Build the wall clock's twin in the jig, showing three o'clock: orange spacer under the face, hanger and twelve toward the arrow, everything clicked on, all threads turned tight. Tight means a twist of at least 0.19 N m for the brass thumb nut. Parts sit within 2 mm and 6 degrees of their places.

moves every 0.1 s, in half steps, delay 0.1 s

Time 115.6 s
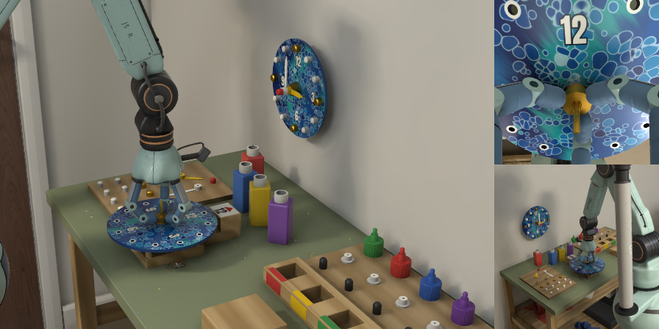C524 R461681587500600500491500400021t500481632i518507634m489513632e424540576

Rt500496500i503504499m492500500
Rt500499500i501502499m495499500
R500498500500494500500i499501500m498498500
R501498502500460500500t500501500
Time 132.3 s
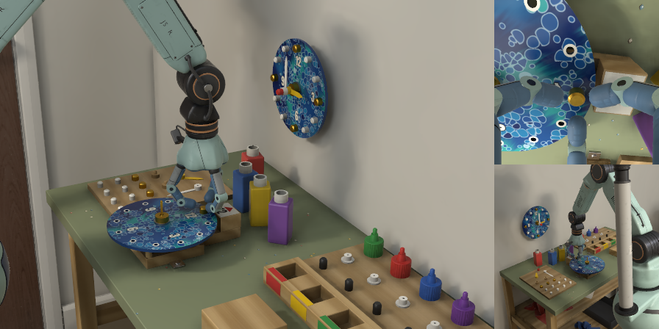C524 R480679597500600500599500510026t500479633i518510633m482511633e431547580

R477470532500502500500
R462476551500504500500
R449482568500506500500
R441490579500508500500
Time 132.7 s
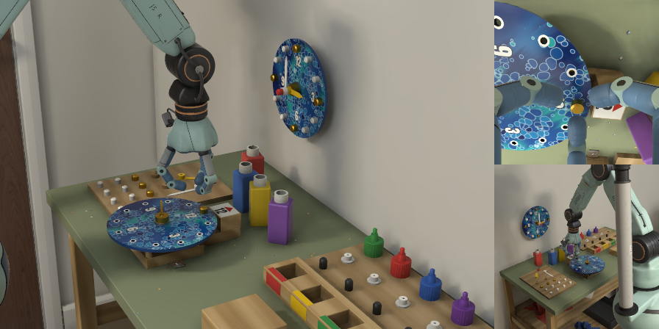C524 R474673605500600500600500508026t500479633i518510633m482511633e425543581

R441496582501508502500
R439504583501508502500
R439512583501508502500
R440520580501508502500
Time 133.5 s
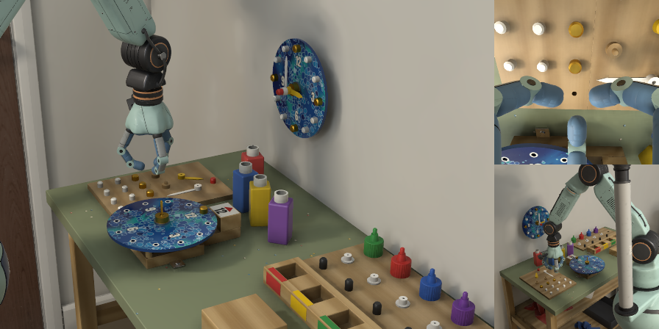C524 R452678636500600499600500498026t500479633i518510633m482511633e417546598

R496534505
R499520498
R501506497
hold
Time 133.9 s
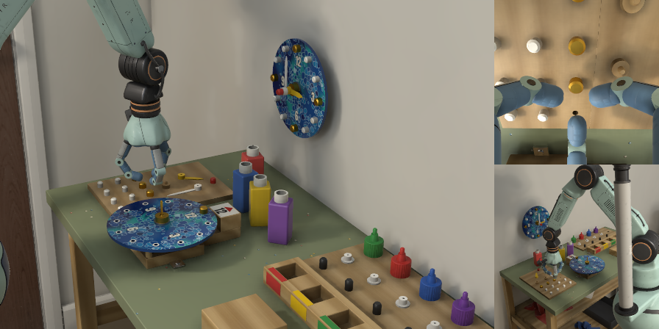C524 R450685638500600500600500498026t500479633i518510633m482511633e419550602

hold
R500508500
R502518499
R502526499
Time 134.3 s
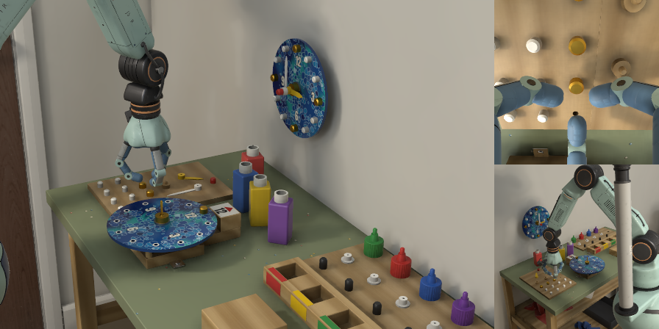C524 R450686638500600500600500498026t500479633i518510633m482511633e420550602

R500530500
R500526500
R500518500
R500510500
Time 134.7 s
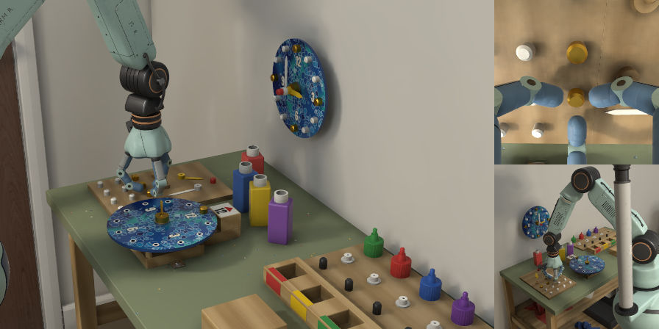C524 R450692638500600500600500498026t500479633i518510633m482511633e422554605

hold
hold
Rt500505500i496498500m505497500
hold
Rt500505500i495498500m505497500
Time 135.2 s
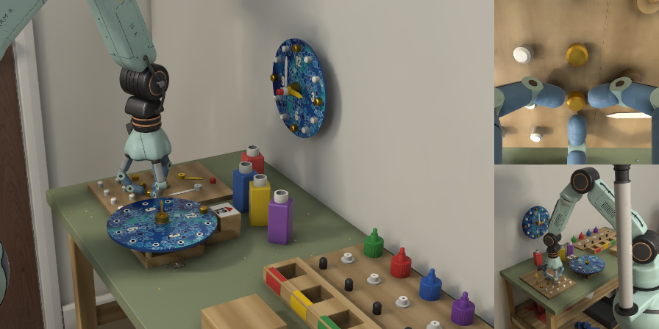C524 R450693638500600500600500498021t500481633i516509633m484510633e423554605

Rt500504500i495498500m505497500
Rt500504500i496497500m505497500
Rt500505500i496497500m505497500
Rt500501499i498499499m502498498
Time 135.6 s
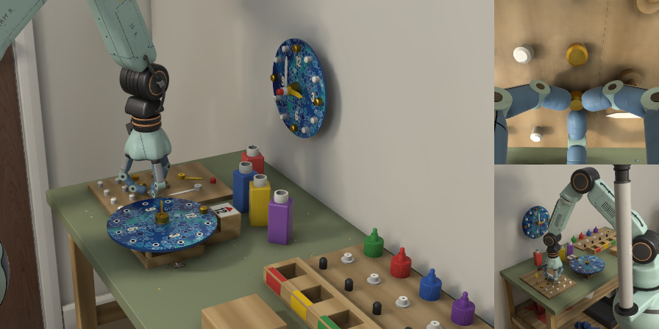C524 R450693638500600500600500498011t500486633i512507633m489507634e422554605

Rt500503497i495497496m505496495
R500496500
R500484500m504497497
R502466495m505497496
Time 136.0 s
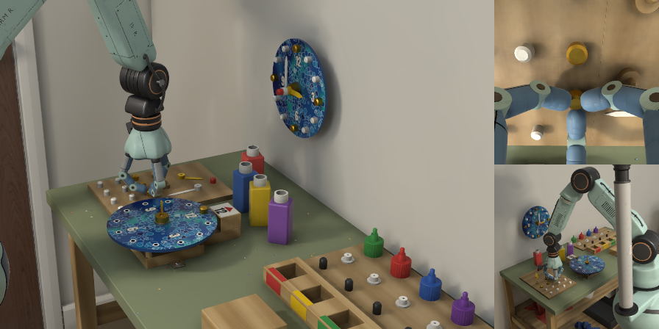C524 R450692638500600500600500498010t500486633i511507633m489506633e422554605

R506448485t500504497i495497496m506497496
R511436466i494496495m506497495
R518434442t500505497i493496495m507496495
R524442420t500506496i492495494m508496494
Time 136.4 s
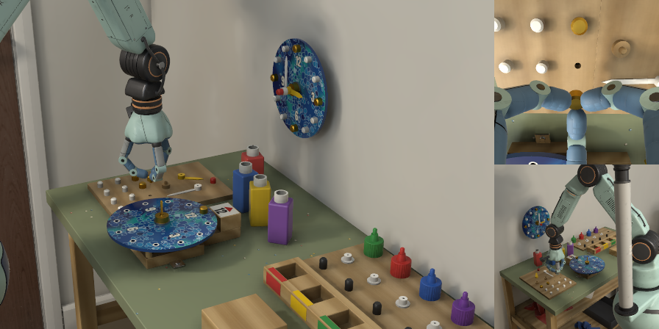C524 R452680633500600500600500498010t500486633i511506633m490506633e419547599

R529454410
R531464404t500507495i491495493m509495493
R533472401i490494492m510494493
R532478399
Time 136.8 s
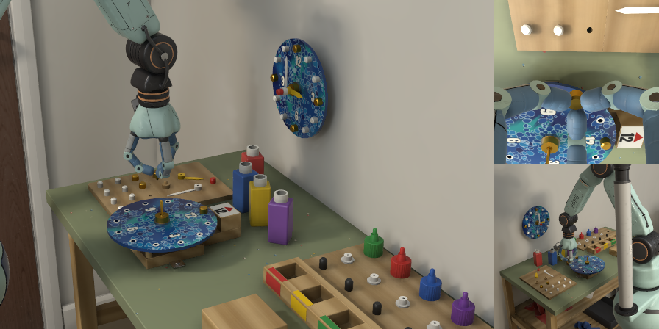C524 R457671616500600501600500498010t500486633i511506633m490506633e416538585

R532484399
R532490399
R533494396
R532500399
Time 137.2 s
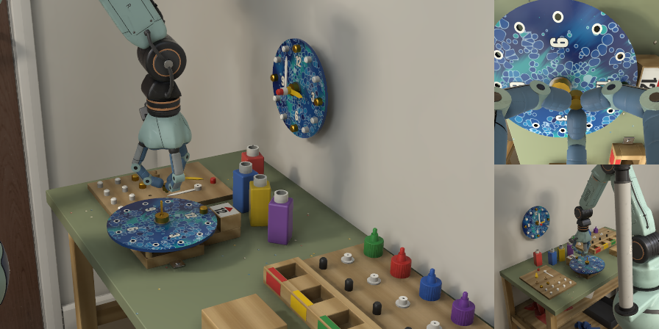C524 R464668594500600501600500498010t500486633i511506633m490506633e415535575

R531506404
R525514419
R518522439
R513528463497500499500
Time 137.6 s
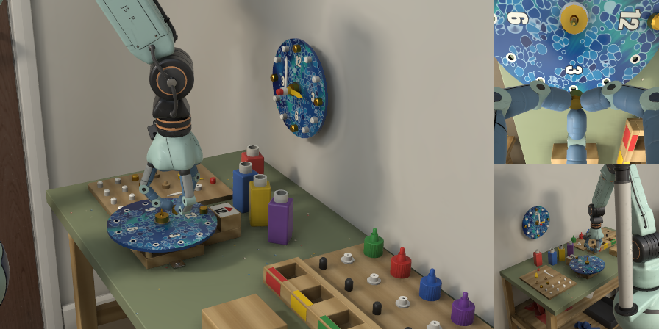C524 R470669573500600501600500498010t500486633i511506633m490506633e419536567

R506530485
R501524497
hold
R500502500
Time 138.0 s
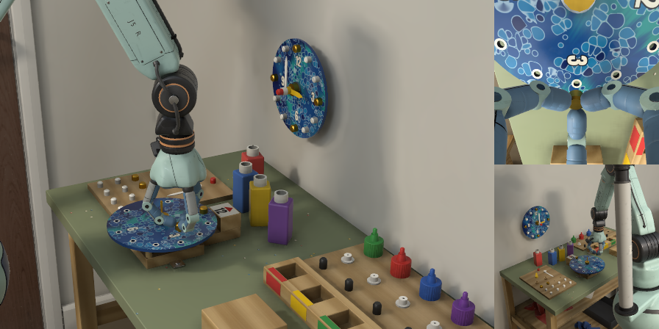C524 R471675568500600500600500498010t500486633i511506633m490506633e424539566

hold
hold
R501508502t500514490i482489483m517490484
R503516501t500516488i480488480m520488481
R503520501i479488480
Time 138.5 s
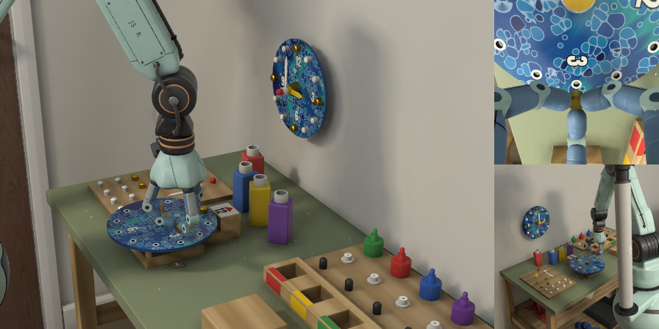C524 R471675568500600500600500498010t500486633i511506633m490506633e425539566

R502520499t500517487i479487479m521488480
R499514498i478487478m522487479
R497508499t500517486m522487478
R500504500t500518486i477487477
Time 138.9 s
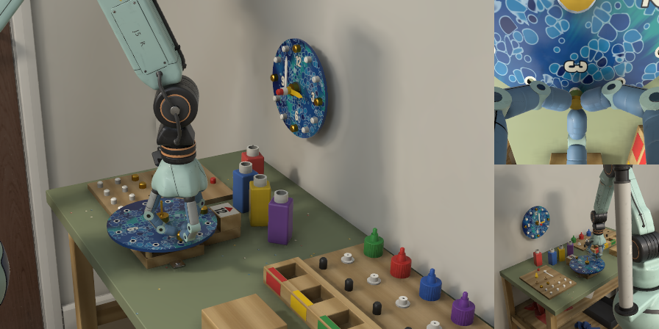C524 R472679568500600500600500498010t500486633i511506632m490506633e428541567

R502504499t500518485i477486476m523486477
R503504501
Rt500519484i476486474m524486475
R499502503
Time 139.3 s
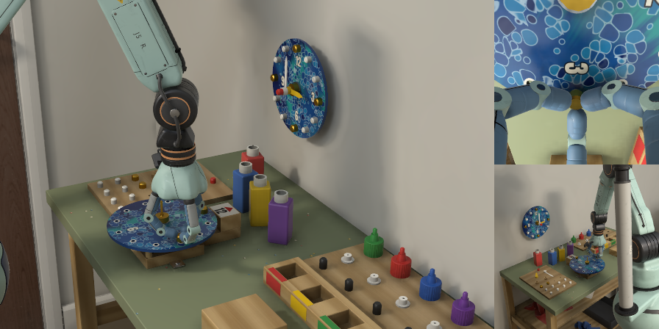C524 R472680568500600500600500498010t500486633i511506632m490506633e429542567

R498504504t500520484i475485473m525485474
R495504507
R493506511t500521482i474485471m526485472
R493512513
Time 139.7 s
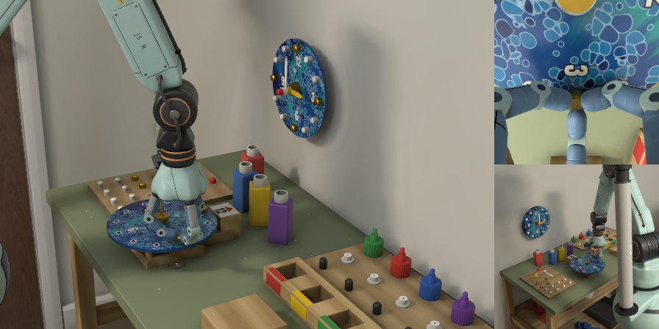C524 R472681568500600500600500498010t500486633i511507632m490506633e429542567

R492518514i475483470m528485470
R493526513t500521481i474483470m529484469
R493530513
R493528513
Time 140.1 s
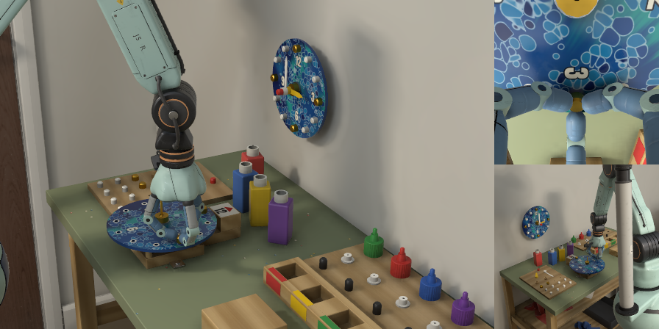C524 R471682569501600500600499497010t500487631i510509632m488507632e429543567

R493526513t500522482i473481470m530483468
R496514509
R497502506
R499496503t500522481i473481468m531483467
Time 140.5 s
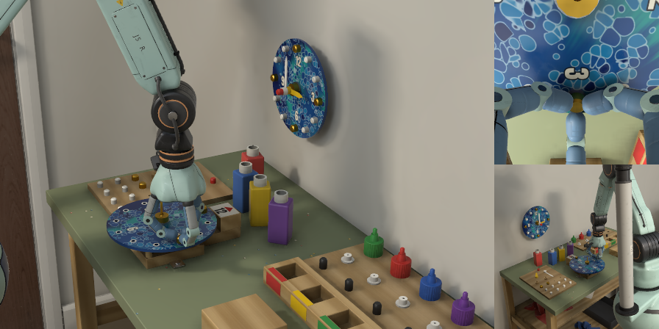C524 R471681569501600500600499498010t500487631i510509632m487506632e429543567

R500492500
R502492499
hold
hold
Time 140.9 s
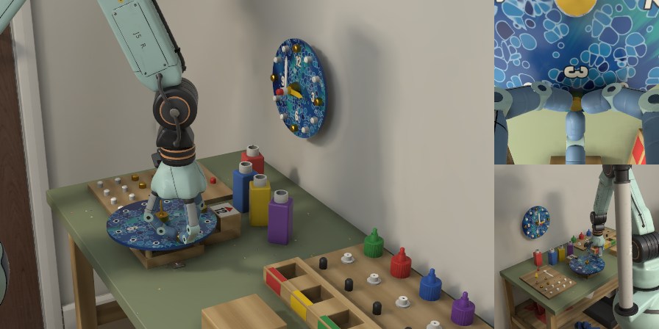C524 R471680569500600500600500498010t500487633i510508633m488506633e428542567

Rt500523478i473482466
hold
hold
R497502499
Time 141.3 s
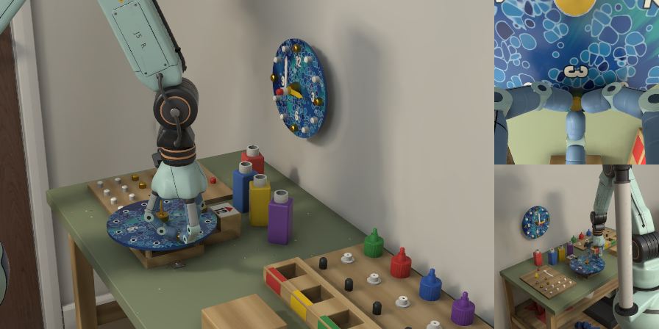C524 R472680569500600500600500497010t500487633i510508633m488506633e428542567

R496506498t500518485i477485476m525486476
Rt500507495i491494493m510494493
Rt500499500i501500500m499500500
Rt500497500i503502500m497502500
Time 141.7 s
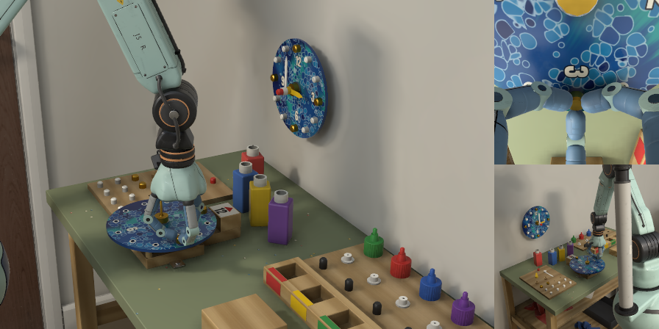C524 R471681569500600500600500497010t500487633i510508633m488506633e429542567

Rt500495500i505503500m495503500
Rt500492500i508504500m493504500
Rt500495500i506502500m495503500
Rm498502500
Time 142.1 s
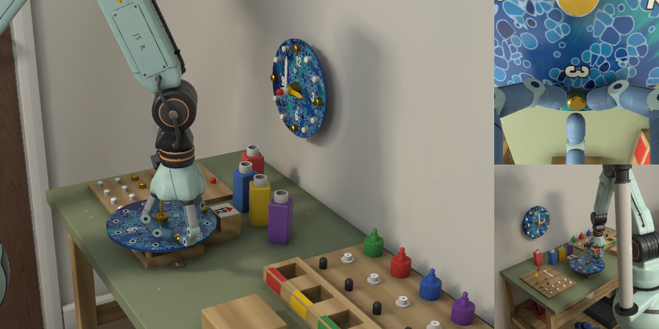C524 R471681569500600500600500498023t500480633i516511633m483509633e429542567

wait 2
R500498500
R500484500i500499500
R500468500
R499458503
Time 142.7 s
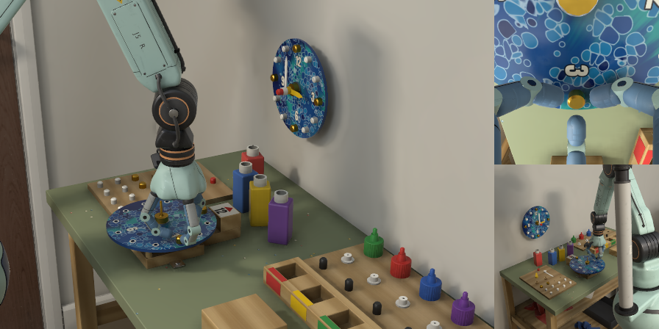C524 R471680569500600500600500498026t500479633i518511633m482510633e428541567

R498456508
R491464528
R481474552
R474482577
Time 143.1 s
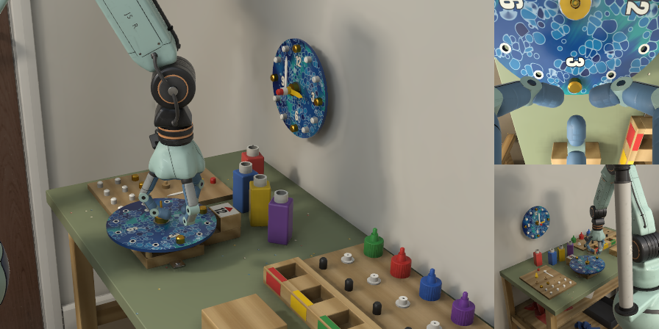C524 R470671571500600500600500498026t500479633i518510633m482510633e421537567

R468486594
R466492602
R463496606
R464500608
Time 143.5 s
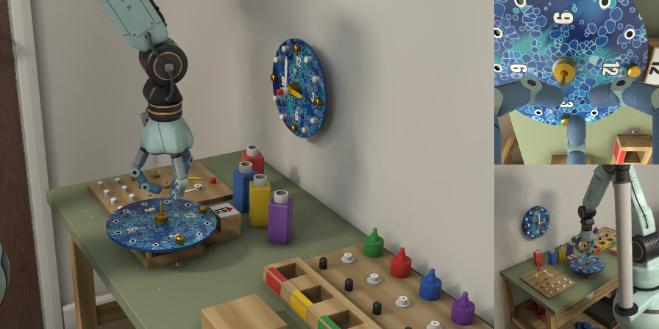C524 R464668590500600499600500498026t500479633i518510633m482510633e415535574

R463504606
R463510606
R463512606
R463516606
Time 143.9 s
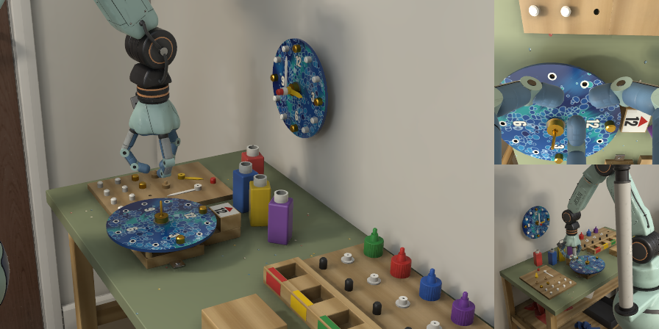C524 R457668610500600499600500498026t500479633i518510633m482510633e413536583

R464520603
R465526600
R468534594
R474544577503500501500
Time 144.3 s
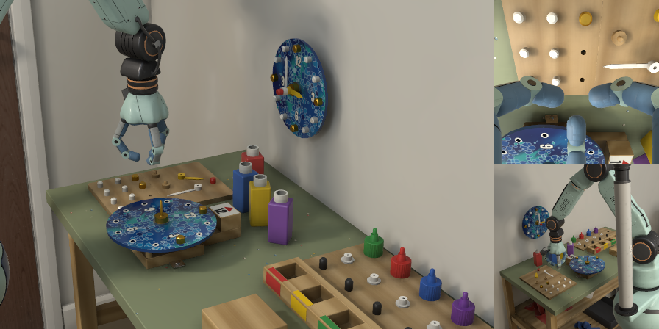C524 R449673636500600499600500498026t500479633i518510633m482510633e413542595

R483550551
R492546523
R499538507
R500522500
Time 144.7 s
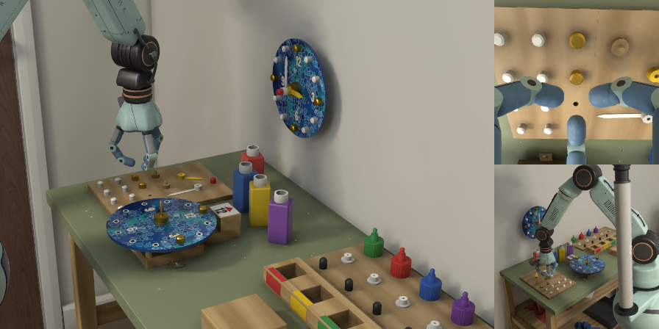C524 R445681648500600499600500498026t500479633i518510633m482510633e416550606

hold
hold
hold
R501508497
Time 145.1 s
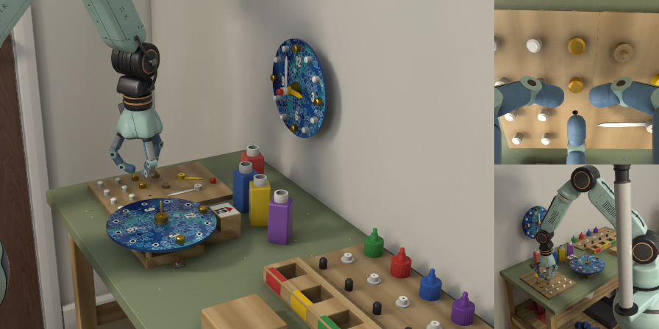C524 R445685648500600500600500498026t500479633i518510633m482510633e417551607

R501518497
R502526499
R500530500
R500526500
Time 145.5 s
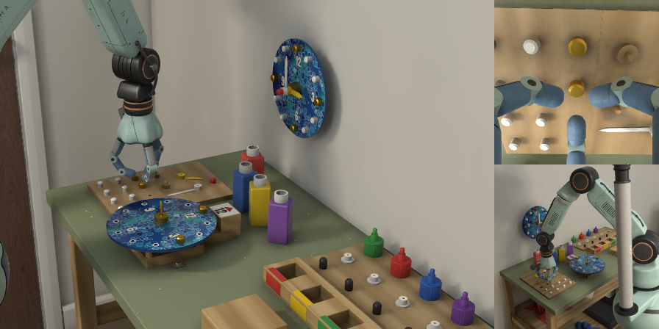C524 R445688647500600500600500498026t500479633i518510633m482510633e418553608

R500518500
hold
hold
hold
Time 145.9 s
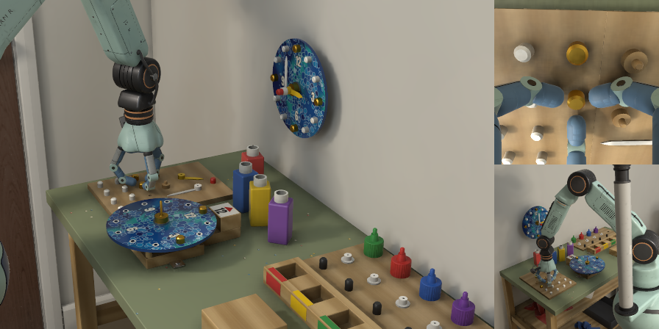C524 R445693647500600500600500498026t500479633i518510633m482510633e419556610

Rt500505500i495498500m505497500
hold
Rt500505500i495497500m505497500
Rt500504500i495497500m505497500
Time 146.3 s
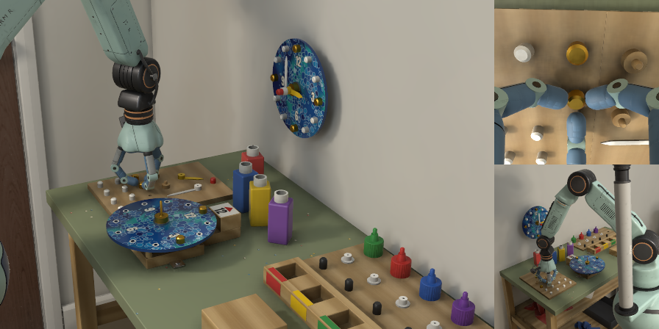C524 R445693647500600500600500498017t500483633i514509633m486508633e419556610

Rt500504500i496497500m505497500
Rt500504500i495497500m505497500
Rt500501499i498498498m503499498
Rt500503497i494497495m506497495
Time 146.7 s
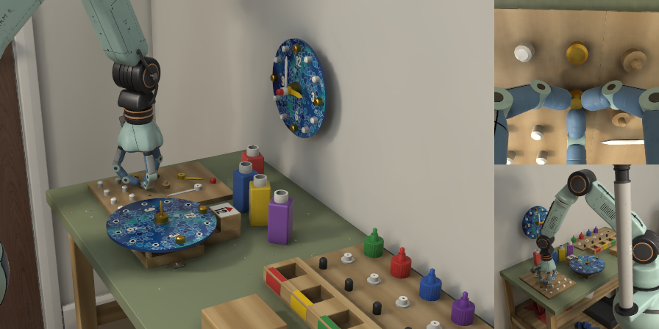C524 R445692648500600500600500498010t500486634i511507634m489506634e419556610

R500498500
R500486500t500504497i495497496m505497496
R500466496i495496496
R499448487t500505496i494496495m506496495
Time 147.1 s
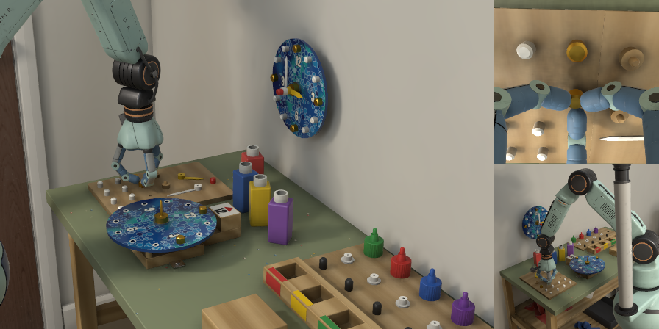C524 R445690647500600500600500498010t500486633i511507633m490506633e419555609

R499438466t500506496i493496495m507495494
R499436441
R499442420
R499452409i492495494m508495493
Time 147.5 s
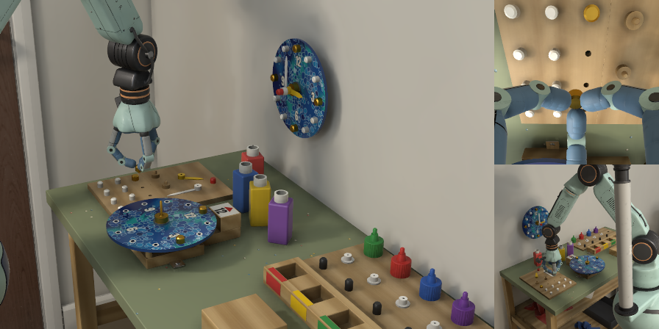C524 R445679640500600500600500498010t500486633i511506633m490506633e414545600

R498462402t500507495i491495493m509494492
R497470398t500508495i490494493m510493492
R498478395i489494492m511493491
R498484395
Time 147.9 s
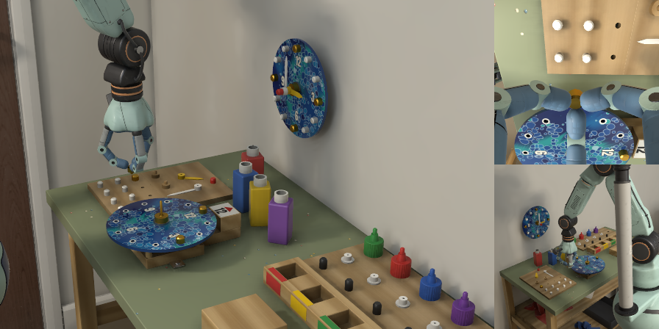C524 R444669617500600501600500498010t500486633i511506633m489506633e409535586

R498490395
R498494395
R497500398
R498506400
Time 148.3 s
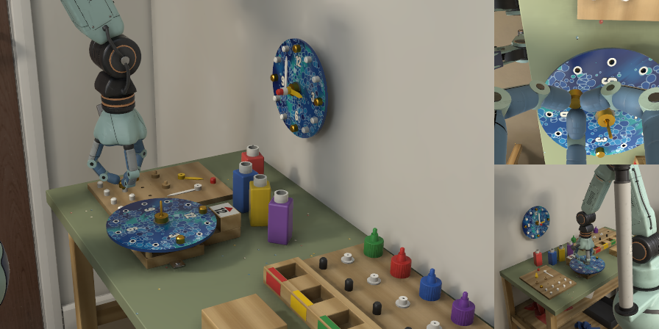C524 R443667597500600501600500498010t500485633i511506633m490506633e404530574

R498514416
R500522438
R500528463
R500530484i492494494m509494493
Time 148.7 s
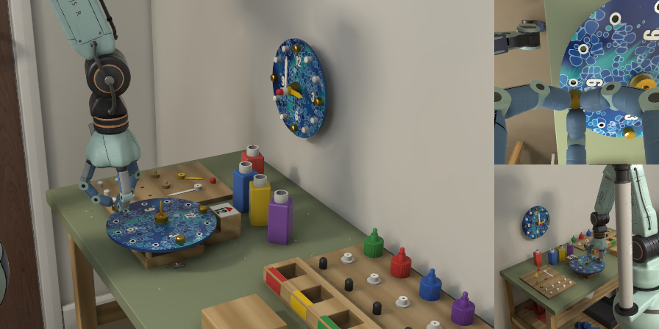C524 R442671578500600501600500497010t500485633i511506633m490506633e405529569

R501524497t500506495i494495495m507495494
R500512500
Ri493496495
hold
